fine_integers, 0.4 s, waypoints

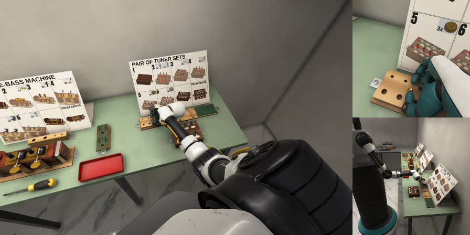R 575 -287 20, 20 46 -87, 92 -39 0, 8, tips 17 30 106, 18 63 108, 7 44 71, -10 41 62, -21 39 56. Base. Head -38 52. Camera 51 -51 747, 49 -38 -78, -62 -79 0
57484,-28734,1995,-23249,-15465,-6212,817,1731,3041,10627,1805,6332,10794,673,4385,7088,-1019,4098,6217,-2126,3912,5595,0,0,0,-6659,8990

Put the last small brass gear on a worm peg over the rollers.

57387,-28957,2231,-25206,-16689,-2968,820,1738,3061,10609,1801,6344,10790,573,4364,7406,-1020,4104,6516,-2126,3912,5895,1,-11,1,-6655,8990
